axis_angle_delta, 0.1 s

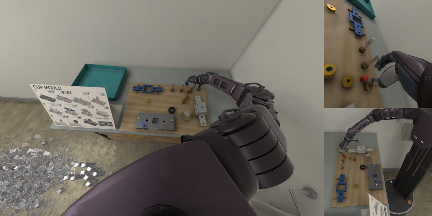R 468 -454 91, 8 -6 -100, 96 26 6, 30, tips 12 18 104, 20 61 105, 5 60 106, -8 34 56, -18 33 50. Base. Head -28 62. Camera 107 -35 722, 42 -22 -88, -47 -88 0

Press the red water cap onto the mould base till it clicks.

position: 0.1 -0.4 -1.9; rotation: 0.56 0.80 -0.21 4.7; gripper: 3.0; thumb: 0.0 0.0 0.0; middle: 0.0 0.0 -0.1; ring: 0.0 0.0 -0.1; little: 0.0 0.0 -0.1
base: 0.0 0.0 0.0
